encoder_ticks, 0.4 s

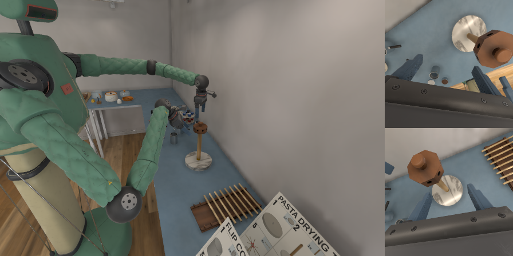R joints 41 31 -55 123 16 -96 -115, 728 -64 296, 67 0 -75, -5 -100 -4, 77. L joints 84 32 -89 91 84 -87 23, 846 93 327, 0 0 -100, -59 -81 0, 107. Torso joints 871. Base. Camera 534 -930 789, 22 85 -48, 97 -23 3
2516,2401,1426,3450,2233,952,736,77,2998,2416,1036,3086,3005,1053,2306,107,871,0,0,2048

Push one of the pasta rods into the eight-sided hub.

2459,2435,1495,3446,2253,884,841,52,3001,2400,1048,3088,3008,1038,2518,107,870,0,0,2048
